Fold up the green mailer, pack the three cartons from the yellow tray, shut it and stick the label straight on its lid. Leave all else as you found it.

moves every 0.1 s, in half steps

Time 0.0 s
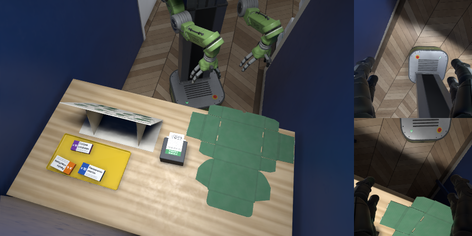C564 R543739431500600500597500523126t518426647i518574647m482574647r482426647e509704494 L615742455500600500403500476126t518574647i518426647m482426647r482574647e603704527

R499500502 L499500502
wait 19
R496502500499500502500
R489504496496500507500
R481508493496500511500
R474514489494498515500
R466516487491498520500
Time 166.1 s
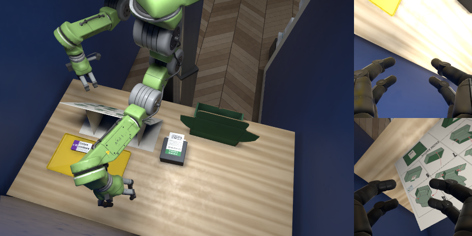C564 R402706395494599487558493419050t518467632i518533632m482533632r482467632e437665470 L450709273514598485594491532061t519539646i518462646m482462646r482538646e475665350

L383546527501466510500
L388546542501466510500
L393544553501464510500
L395544562502464508500
Re500498500 L396542564502466508500e457504503
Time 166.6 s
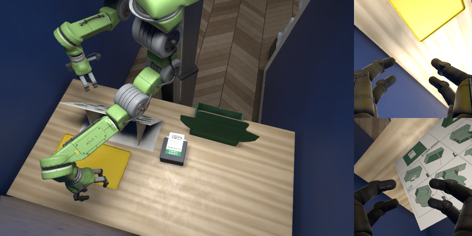C564 R402706395494599488558493419050t518467632i518533632m482533632r482467632e437665470 L421721284512599491580496560061t519538646i518462646m482462646r482538646e464664348

L397544563501466510500
L398544564501466510500
L412544576504464509500
L428544588504464509500
L445546602502466508500
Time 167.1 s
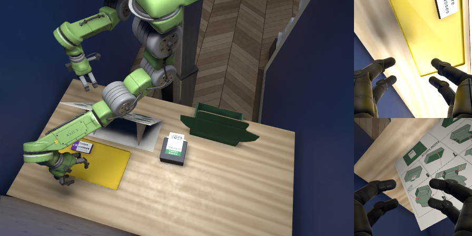C564 R402706395494599488558493419050t518467632i518533632m482533632r482467632e437665470 L396733302508600496557499582061t519538646i518462646m482462646r482538646e453664351

L455544613502466508500
L462544617504466509500
L462544617504464509500
L462546614502464508500
L464540602502468508500
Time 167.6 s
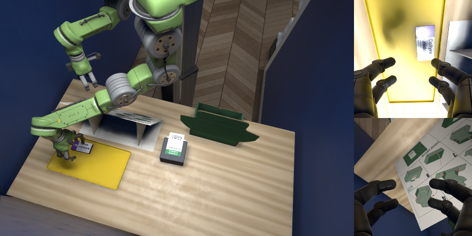C564 R402706395494599487558493419050t518467632i518533632m482533632r482467632e437665470 L385744331503600499529500596061t519539646i518462646m482462646r482538646e453668362

L479524564503482506500
L493508524
L502500501502500501500
hold
L503498499
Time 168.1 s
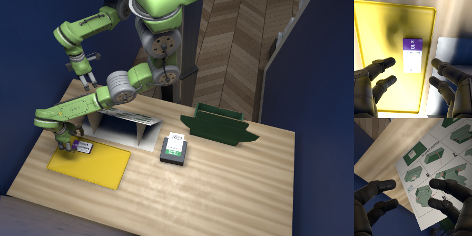C564 R402706395495599487558493419050t518467632i518533632m482533632r482467632e437665470 L382748339501600500521500598061t519539646i518462646m482462646r482538646e453669365

hold
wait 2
L502496501
hold
L503498499
hold
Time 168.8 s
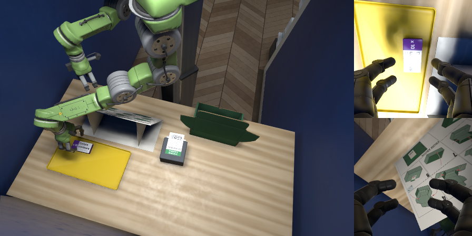C564 R402706395495599487558493419050t518467632i518533632m482533632r482467632e437665470 L382747339500600500521500598061t519539646i518462646m482462646r482538646e453669365

hold
L502520501
L501554498
L501572498499500502500
Re498500499 L501570498e490528497
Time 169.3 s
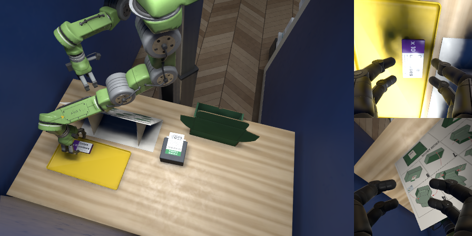C564 R402706395494599487558493419050t518467632i518533632m482533632r482467632e437665470 L382757339501600500521500598061t519539646i518462646m482462646r482538646e451671364

L503558499e492522498
L503546499e492514498
Re499502497 L501528494e491510495
L497512485
L497504482
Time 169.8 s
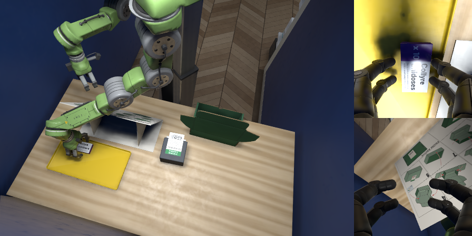C564 R402706395495599487558493419050t518467632i518533632m482533632r482467632e437665470 L382767337500600500521500598061t519539646i518462646m482462646r482538646e448675363

L501512491i500501500m500501500
L501512498t500495500i500505500m500505500r500495500
L502506501
Lt500495500i500505500m500505500
Lt500495500i500505500m500505500r500496500
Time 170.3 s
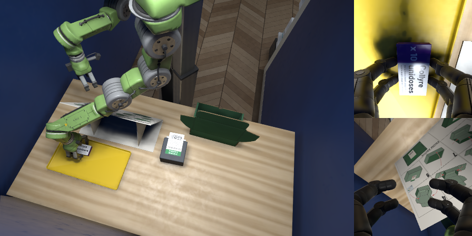C564 R402706395495599487558493419050t518467632i518533632m482533632r482467632e437665470 L381769336500600500521500598052t519534646i518466646m482466646r482534646e447675362

Lr500496500
Lt500493499i500510498m500510498r500490499
Lt500480494i500529491m500529491r500471492
Lt500469488i500544481m500543481r500457482
Lt500472489i500540483m500540483r500460483
Lt500476492i500535487m500535487r500465487
Lt500480493i500530489m500530489r500470489
Lt500482495i500527491m500527491r500473491
Lt500484495i500525492m500525492r500476492
Lt500484496i500524493m500524493r500477493
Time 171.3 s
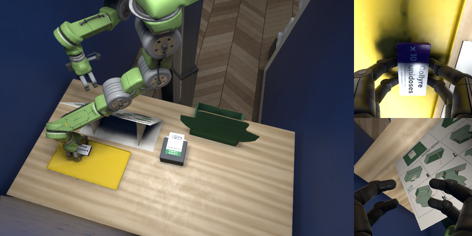C564 R402706395495599487558493419050t518467632i518533632m482533632r482467632e437665470 L381769336500600500521500598045t519531646i518470646m482470646r482531646e447675362

L502480501t500484496i500523493m500523493
L502452501
L502420501
L503398499
L512402475499506497500
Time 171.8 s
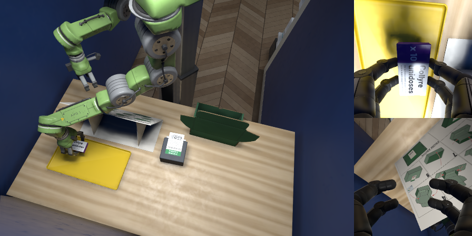C564 R402706395495599487558493419050t518467632i518533632m482533632r482467632e437665470 L381755336499600500522501598045t519531646i518470646m482470646r482531646e451672363

L527422437499518495500
L538442406500528493500
L544450392498534492500
L547452386498536492500
L547452386498536492500
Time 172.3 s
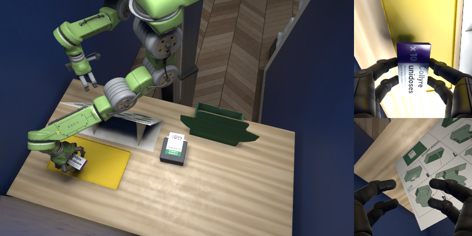C564 R402706395495599487558493419050t518467632i518533632m482533632r482467632e437665470 L390739313503600498544500590045t519531646i518470646m482470646r482531646e453666355

L553452392496536491500
L560452401495534493500
Re498498499 L575452414495534493500e524500475
L595452432497534494500
L607454444497536494500
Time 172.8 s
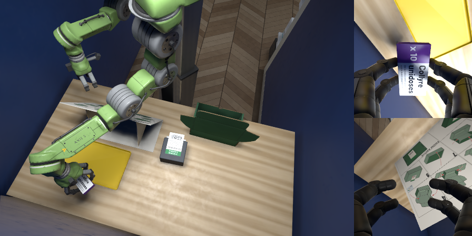C564 R402706395495599488558493419050t518467632i518533632m482533632r482467632e437665470 L411725287508599493572499569045t519531646i518470646m482470646r482531646e458664347

L610452446495536493500
L609452448496534491500
L609454448496534491500
L609454455498534492500
L614452467498534492500
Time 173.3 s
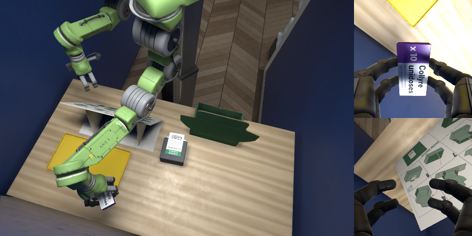C564 R402706395495599488558493419050t518467632i518533632m482533632r482467632e437665470 L439713274511599487590496543045t519531646i518470646m482470646r482531646e470665348

L619450479496534491500
L622450490496536491500
L622450492498536492500
Re500498500 L622450492498534492500e537510512
L618450499498534492500
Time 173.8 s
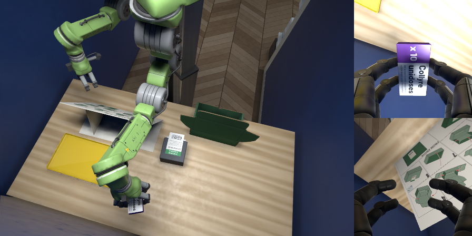C564 R402706395495599488558493419050t518467632i518533632m482533632r482467632e437665470 L471700270512597480599491513045t519531646i518470646m482470646r482531646e481666352

L613450512498534492500
L607452534498534492500
L601450556496534491500
L599450573498534492500
L597448579498534492500
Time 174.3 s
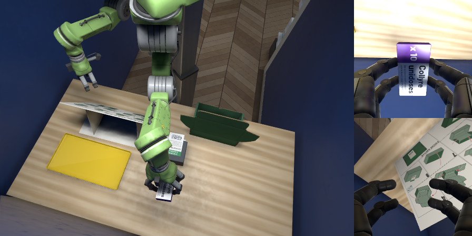C564 R402706395495599488558493419050t518467632i518533632m482533632r482467632e437665470 L498688282511596474597484482045t519531646i518470646m482470646r482531646e489667363

L596450578498534492500
L595452576500534493500e508496542
L572464555500526496500e505496524
L535482527
L508496507501502498500
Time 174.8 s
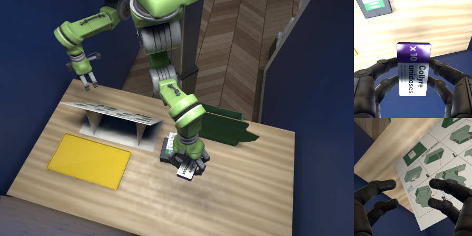C564 R402706395494599487558493419050t518467632i518533632m482533632r482467632e437665470 L515679296508595470590480462045t519531646i518470646m482470646r482531646e491666372

L498500499501500498500
L498500499501500498500
hold
B497498501
B490494504
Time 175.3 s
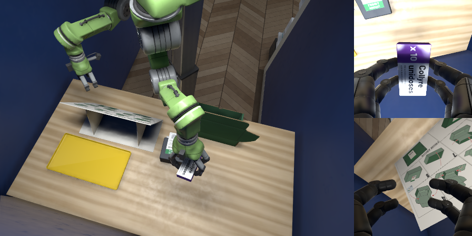C564 R402706395495599488558493419050t518467632i518533632m482533632r482467632e437665470 L515680296509595471590480462045t519531646i518470646m482470646r482531646e491666373

L501498505 B479487507
B468480511
B459474514
B452470517
B446467518
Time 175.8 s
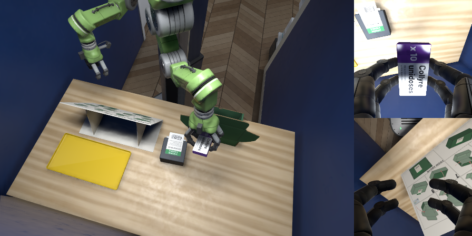C564 R413706414495599487562493422050t518467632i518533632m482533632r482467632e443665488 L530679320511595471592480467045t519531646i518470646m482470646r482531646e501666393

B442465520
B442464520
B444465520
B448467518
B453470517
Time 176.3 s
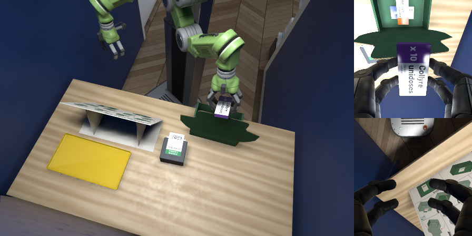C564 R426706441496599487567493427050t518467632i518533632m482533632r482467632e451665517 L550679356512595472594480473045t519531646i518470646m482470646r482531646e516666426

B460475514
B468481511
B479487507
B490494503
hold
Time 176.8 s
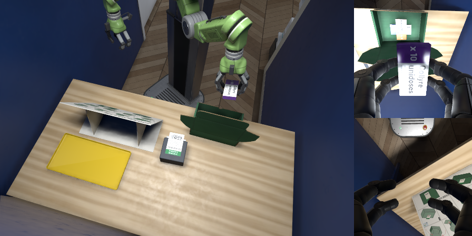C564 R431706454496599486570493429050t518467632i518533632m482533632r482467632e455665531 L557679372513595472595480476045t519531646i518470646m482470646r482531646e522666443

hold
hold
hold
hold
hold
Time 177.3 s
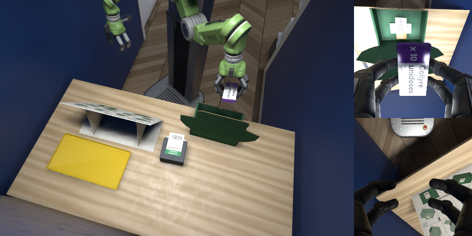C564 R431706452496599487570493428050t518467632i518533632m482533632r482467632e455665531 L557679370513595473595480476045t519531646i518470646m482470646r482531646e522666443

hold
hold
hold
L499550497507500504500
L499600497513500505500
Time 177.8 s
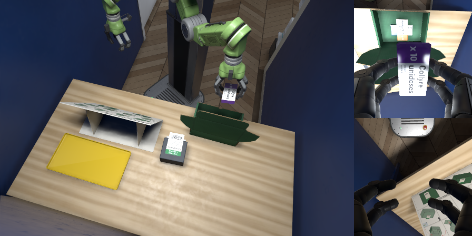C564 R431706452496599487570493428050t518467632i518533632m482533632r482467632e455665531 L557686370512596476595482475045t519531646i518470646m482470646r482531646e522667443

L502626497515500506500e497548505
Re500500500 L502622497515500506500e498544503
L503622499514500508500
L501622498514500508500
L501624498515500506500
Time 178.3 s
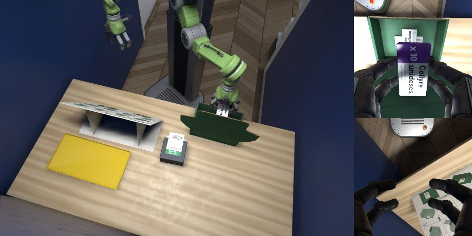C564 R431706452496599487570493428050t518467632i518533632m482533632r482467632e455665531 L557719369505599489596492473045t519531646i518470646m482470646r482531646e522679442

L499624497515500506500
L499624497515500506500
L501616498512500507500
L501572498507500504500
L500526500
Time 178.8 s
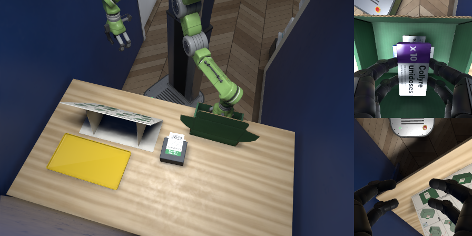C564 R431706452496599487570493428050t518467632i518533632m482533632r482467632e455665531 L558745368500600501596501473045t519531646i518470646m482470646r482531646e525686438

hold
hold
hold
hold
L502530501
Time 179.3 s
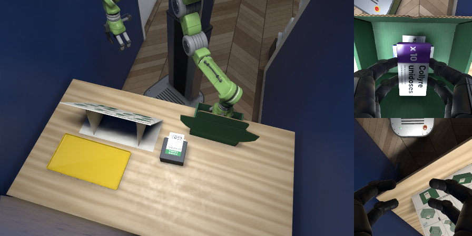C564 R431706452496599487570493428050t518467632i518533632m482533632r482467632e455665531 L557745369500600500596500473045t519531646i518470646m482470646r482531646e524686438

L502560501
L501566503
L499554502r500476492
L500542500
L499532502t500488497i500518495m500518495r500481494
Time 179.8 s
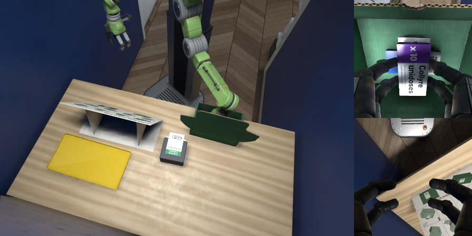C564 R431706452496599487570493428050t518467632i518533632m482533632r482467632e455665531 L558760368500600501596500473045t519531646i518470646m482470646r482531646e525689438

L501516503t500496499i500506499m500506499r500493499
Lt500501500i500499500m500499500r500500501
L499500502t500501500i500499500m500499500r500501500
Lt500501500i500499500m500499500r500501500
Lt500502500i500499500m500499500r500502500
Lt500505500i500495500m500494500r500505500
Lt500505500i500495500r500505500
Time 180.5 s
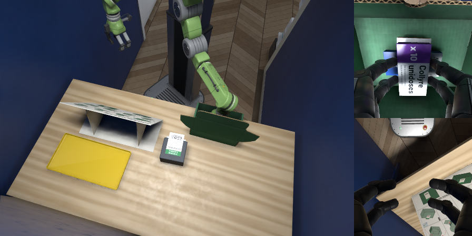C564 R431706452496599487570493428050t518467632i518533632m482533632r482467632e455665531 L558761369500600500596500473054t519535646i518466646m482466646r482535646e525690438

hold
Lr500501500
hold
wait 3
L501494503
L501476503
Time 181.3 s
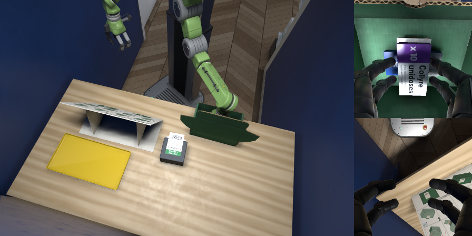C564 R431706452496599487570493428050t518467632i518533632m482533632r482467632e455665531 L558761369500600500596500473060t519539646i518462646m482462646r482538646e525690438

L500452500
L500424500
L499412502
L499438502
hold
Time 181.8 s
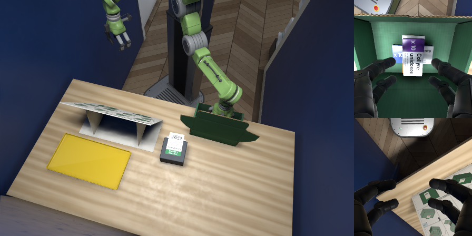C564 R431706452496599487570493428050t518467632i518533632m482533632r482467632e455665531 L557744369500600500596500473061t519539646i518462646m482462646r482538646e524686438

hold
hold
hold
hold
Lt500502501i500498501m500498501r500502501
L501498503t500510503i500489503m500490503r500511503
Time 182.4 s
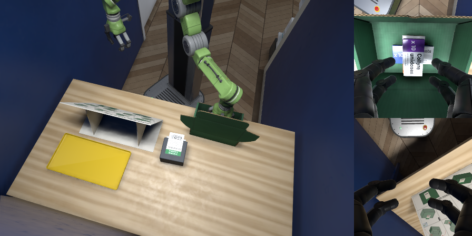C564 R431706452496599487570493428050t518467632i518533632m482533632r482467632e455665531 L558745369500600500596500473064t519540647i518460647m482460647r482540647e524686438

Lt500521503i500477502m500477502r500523502
Lt500526501i500471500m500471500r500529500
Lt500522498i500476497m500476497r500524497
Lt500515496
Lt500508498
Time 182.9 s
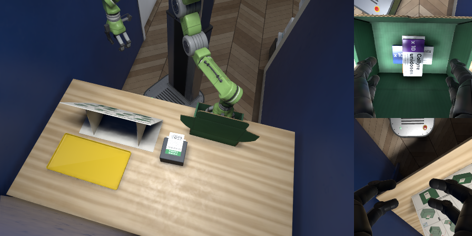C564 R431706452496599487570493428050t518467632i518533632m482533632r482467632e455665531 L558745369500600500596500473126t519573647i518428647m482427647r482573647e524686438

Lt500503499
Li500499500m500499500
Lt500499500
R477502496501500503500t500502500i500499500e497510485 L497472498497500498500t500493500i500507500m500507500r500494500
R435506485503500506500t500506498i500491497m500491497r500509497e491530456 L488422493489500496500t500487500i500513500m500513500r500488500
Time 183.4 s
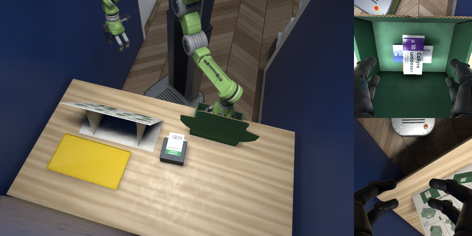C564 R430706452496599487570494428050t518467632i518533632m482533632r482467632e455666530 L557743369500600499596499473126t519572647i518428647m482428647r482572647e524686438

R401508480504502509500t500502499i500498499m500498499r500502499e481536433 L483384490482500494500t500488500i500512500m500512500r500488500
R389508477506502510500t500502499i500495498m500495498r500505498e474530429 L481374489482500494500t500491500i500511500m500511500r500489500
R390510475506502510500i500501500m500501500r500499500e468514435 L481372489482500494500t500494500i500512500m500512500r500489500e498476503
R390510475505500512500 L481374489484500495500t500496500i500512500m500512500r500488500
R391510476504500514500 L481374489484500495500t500495500i500512500m500511500r500489500
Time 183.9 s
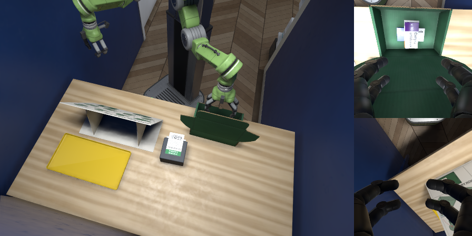C564 R400709444487599492569503428041t518471630i518529630m482528630r482471630e447671513 L552708365507598482596489474090t519556647i518450647m482450647r482550647e522680441

R391508476504502514500 L484372488484500495500t500493500i500505500m500505500r500494500
R416506481503502511500 L484372488482500494500t500492500i500505499m500505499r500495500
R456502493 L483372490481500496500t500491500r500496499
L468392484484506500500t500499500i500507500m500507500r500493500
L442430473490516506500t500487499i500523496m500524496r500476496e500468479
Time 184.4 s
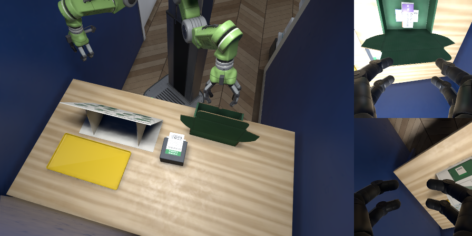C564 R385711441482598494568508428042t518471630i518529630m482529630r482471630e440672504 L546678360509594467595482474070t519546647i518460646m482460646r482541646e523667439

R505498503 L416464461495524513500t500498500i500499499m500500499r500500499e500486468
L399486451497530517500t500497500i500500499m500500499r500500499e498494464
L388498449498534520500t500503499i500488501m500488501r500512501e493496464
L382502452498536520500r500507500e492498463
L381500466498540520500e490500466
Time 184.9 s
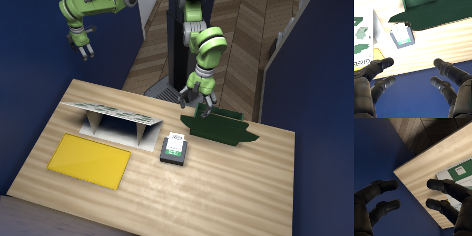C564 R386710441482598494568509428042t518471630i518529630m482529630r482471630e440673504 L518676347486593466586494448068t519543646i518458645m482459645r482542645e522664430

L379498481498544520500e488500472
L378498492498548520500e485500475
L376500495500548521500m500499500e482500471
L375500497500548521500e480500467
L374500499500548521500
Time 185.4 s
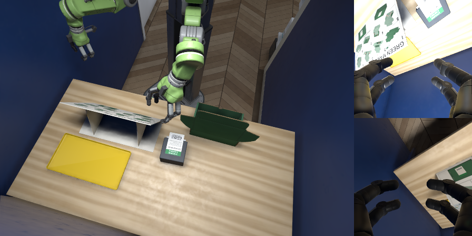C564 R386710441482598494568508428042t518471630i518529630m482529630r482471630e440673504 L485675345459589478557506418069t519543646i518457645m482457645r482543645e518664423

L376502511498548520500
L378502527496546519500
L380500539493546519500
L381498542493546519500
L380500544493546519500
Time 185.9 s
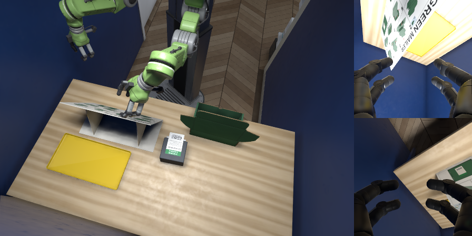C564 R386710441482598494568509427042t518471630i518529630m482529630r482471630e440673504 L456676351442581494522509403069t519543646i518457645m482457645r482543645e511665418

L382500545493544519500
L383500550491544523500
L390500559489544524500
L417502551489536519500
L460500530493518512500
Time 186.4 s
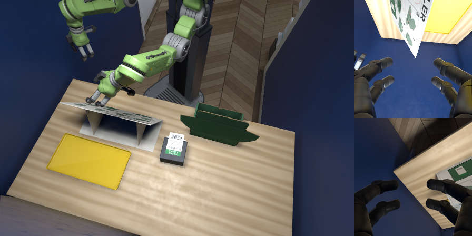C564 R385711441482598494568509428042t518471630i518529630m482529630r482471630e440673504 L426676365430570513482501402069t519543646i518457645m482457645r482543645e502668416

L491498511
L502498504
hold
hold
hold
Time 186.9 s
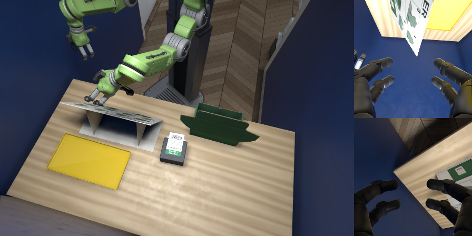C564 R386710441482598494568508428042t518471630i518529630m482529630r482471630e440673504 L426676365429569513481500402069t519543646i518457645m482457645r482543645e502669416

B498504503
B493512510
B488521517
B484529524
B479537530
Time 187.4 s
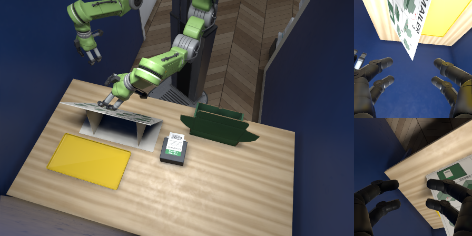C564 R398711432482598493572508431042t518471630i518529630m482529630r482471630e449673500 L442675359429570509487500401069t519543646i518457645m482457645r482543645e514669414

B475544536
B471550541
B469554545
B466558548
B464560550
